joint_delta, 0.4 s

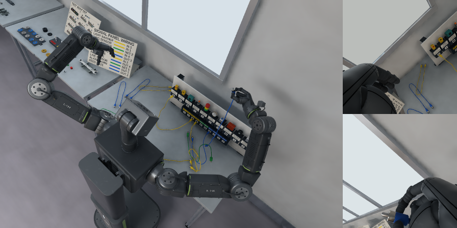R joints 91 55 -35 91 117 -67 82, 482 -186 710, -13 99 -6, 98 12 -17, 2, tips 12 28 91, 17 48 92, 5 38 53, -9 36 47, -19 35 43. L joints 48 132 -14 105 130 -81 2, 289 444 587, 0 0 -100, -100 0 0, 81, tips 13 10 103, 18 -89 104, 3 -90 105, -11 -90 102, -24 -88 86. Torso joints 797. Base. Camera -249 -359 1390, 52 32 -79, 66 -74 13

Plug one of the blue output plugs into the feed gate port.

R524487496480494488509498t503513494i500487492m500500500r500500500l501499501 B500500500
